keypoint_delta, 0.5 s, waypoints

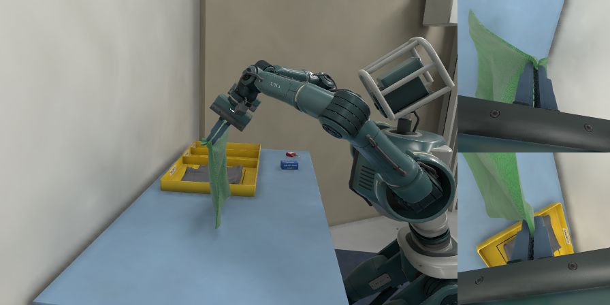R 5 227 1281, -57 82 -3, -81 -55 21, 3. L -42 239 1023, -55 83 9, -82 -56 14, 4. Base. Camera 555, 1 26 96, 100 -2 0

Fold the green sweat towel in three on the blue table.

R448539506474483507484485505 L449543508483483504473482506 B500500500
